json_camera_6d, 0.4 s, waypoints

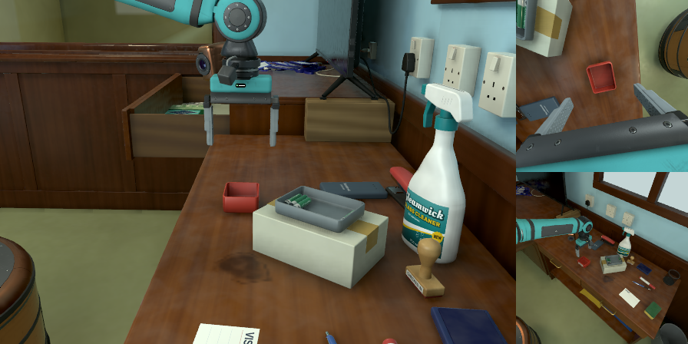R -32 -64 867, -1 94 34, -100 -2 2, 110. Camera 376, 1 -94 -34
{"arm": {"position": [-0.032, -0.064, 0.867], "rotation": [-0.025, 0.341, -0.940, -1.000, -0.019, 0.020], "gripper": 0.110}}

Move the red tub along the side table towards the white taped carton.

{"done": true}
